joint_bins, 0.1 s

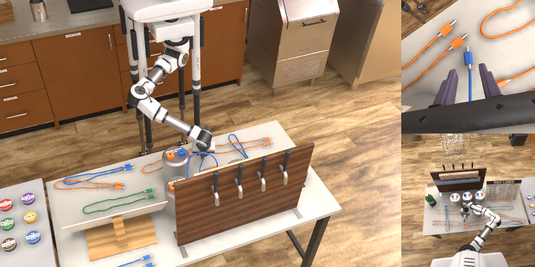R joints 53 92 -112 104 -70 78 -116, 633 0 815, -39 14 -91, 34 94 1, 36. Torso joints 676. Base. Camera 2011 -556 2450, -66 26 -71, 36 93 1

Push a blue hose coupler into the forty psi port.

128 126 126 128 126 126 130 85 128 128 128 128
